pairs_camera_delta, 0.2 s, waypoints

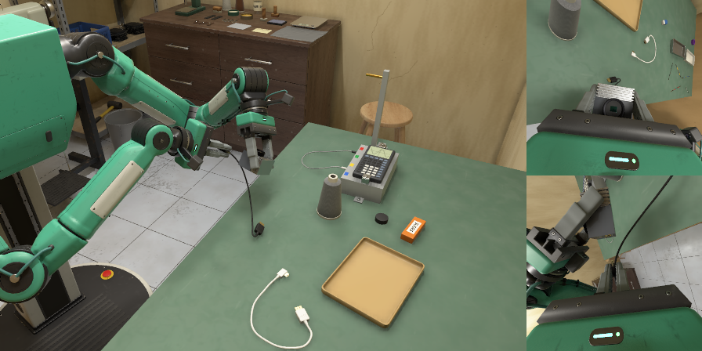R -98 -63 1059, 69 10 71, -36 91 22, 8. L -3 -28 1023, 14 99 -8, -52 0 -85, 60. Camera 1501, 0 -82 -57

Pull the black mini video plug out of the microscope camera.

R: position x=+1 y=+1 z=+0 rotation rx=+0.0 ry=+0.1 rz=+0.0 grip=-8 | L: position x=+0 y=+0 z=+0 grip=-10
